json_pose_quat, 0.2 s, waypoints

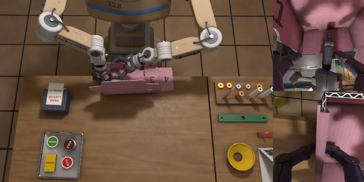R 398 -128 824, 17 1 -98, -7 100 0, 3, tips 0 -10 143, 0 9 142. L 362 -73 894, 7 -78 -62, 100 6 4, 64, tips 0 40 146, 0 -40 147. Base. Camera 860 46 2103, -31 0 -95, -1 100 0
{"right": {"position": [0.398, -0.128, 0.824], "rotation": [0.088, -0.034, 0.996, 0.003], "gripper": 0.003, "thumb": [0.000, -0.010, 0.143], "index": [0.000, 0.009, 0.142]}, "left": {"position": [0.362, -0.073, 0.894], "rotation": [0.331, 0.622, 0.649, -0.287], "gripper": 0.064, "thumb": [0.000, 0.040, 0.146], "index": [0.000, -0.040, 0.147]}, "base": [0.000, 0.000, 0.000]}

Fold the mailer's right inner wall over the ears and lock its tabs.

{"right": {"position": [0.397, -0.127, 0.822], "rotation": [0.087, -0.032, 0.996, 0.009], "gripper": 0.000, "thumb": [0.000, 0.012, 0.131], "index": [0.000, -0.018, 0.127]}, "left": {"position": [0.368, -0.114, 0.887], "rotation": [0.333, 0.621, 0.649, -0.286], "index": [0.000, -0.041, 0.147]}, "base": [0.000, 0.001, -0.001]}
